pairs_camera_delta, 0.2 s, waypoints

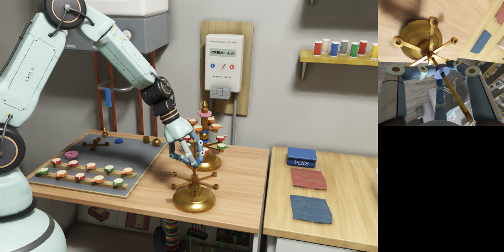R 16 113 1135, 46 87 16, 80 -33 -50, 28, tips 0 -20 133, 20 10 149, -20 10 148. Base. Camera 676, 0 -93 -38

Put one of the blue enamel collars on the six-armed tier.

position x=-1 y=+28 z=+11 rotation rx=+0.1 ry=-0.1 rz=-0.1 grip=-15 thumb thumb_x=+0 thumb_y=+2 thumb_z=+0 index index_x=-10 index_y=-3 index_z=-4 middle middle_x=+11 middle_y=-4 middle_z=-4 | base forward=+0 left=+0 turn_left=+0.0
